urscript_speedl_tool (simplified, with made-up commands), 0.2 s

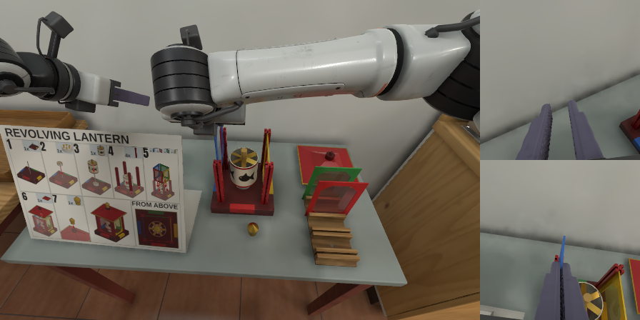R -51 287 394, 3 70 71, 100 0 -5, 2. L -253 273 466, 28 62 74, 93 0 -36, 24. Base. Head 0 47. Camera 550, 0 73 69, 100 0 0

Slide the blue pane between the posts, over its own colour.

right: speedl(in_tool([-0.135, 0.001, 0.135, 0.00, 0.00, 0.00]), a=5)
right: rq_move(255)
left: speedl(in_tool([0.000, 0.000, 0.000, 0.00, 0.00, 0.00]), a=5)
left: rq_move(208)
set_base([0.000, 0.000, 0.00])
set_head([0.00, 0.00])
